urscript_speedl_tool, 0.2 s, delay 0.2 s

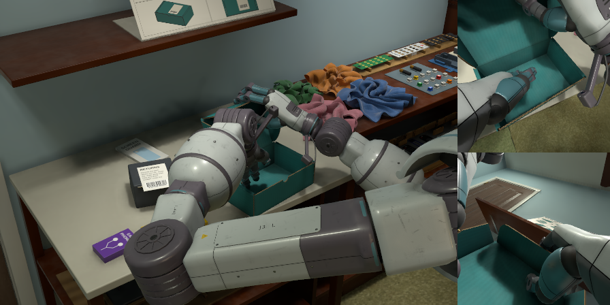R 34 743 1424, -80 32 50, -37 -93 -1, 25, tips 24 46 148, 28 95 154, 6 88 153. L 109 864 1216, 60 77 -21, 38 -51 -77, 36, tips 72 -128 92, 38 -177 120, 6 -191 124. Base. Camera 1732, -1 52 85, 100 2 0

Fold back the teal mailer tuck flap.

speedl(in_tool([0.050, -0.036, -0.072, 0.10, -0.32, 0.54]), a=5) # right
rq_move(192) # right
set_thumb([0.000, -0.028, 0.003]) # right
set_index([0.003, 0.019, 0.000]) # right
set_middle([0.001, 0.020, 0.001]) # right
speedl(in_tool([0.000, 0.000, 0.000, 0.00, 0.00, 0.00]), a=5) # left
rq_move(186) # left
set_thumb([0.000, 0.000, 0.000]) # left
set_index([0.000, 0.000, 0.000]) # left
set_middle([-0.002, 0.005, 0.006]) # left
set_base([0.000, 0.000, 0.00])
